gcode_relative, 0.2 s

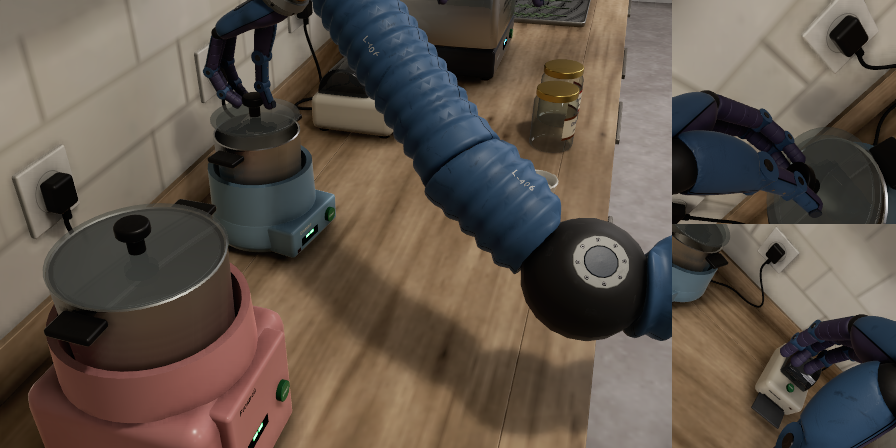R 726 -88 302, 0 0 -100, 100 0 0, 116, tips 15 -27 139, 23 111 142, 6 111 142, -11 111 137. L 998 159 217, 4 0 -100, -100 0 -4, 27, tips 16 -23 145, 23 -64 142, 6 -65 142, -10 -58 137. Camera 560 983 606, 31 -78 -55, -94 -35 -4

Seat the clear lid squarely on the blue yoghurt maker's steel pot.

T2 G91 G1 X-1.0 Y2.4 Z-7.4 A-0.4 B0.0 C0.0 S12.1
